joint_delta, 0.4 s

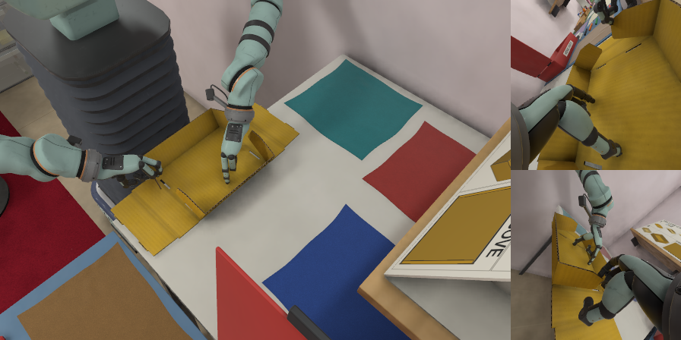R joints 44 67 -83 113 -23 -11 91, 395 -154 53, 21 29 -93, 56 74 36, 27, tips 13 12 90, 13 67 91, 5 37 63. L joints 51 32 -70 85 63 -46 22, 470 23 12, 0 -1 -100, -57 82 -1, 57, tips 14 9 102, 13 -86 105, 5 -37 63. Torso joints 314. Base. Camera 915 -334 780, -42 41 -81, 71 71 -1

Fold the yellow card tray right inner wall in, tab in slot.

R295521724462384684428499t500500500i500499500m500500500 L497495496489499503495485t502496501i502512502m500500500
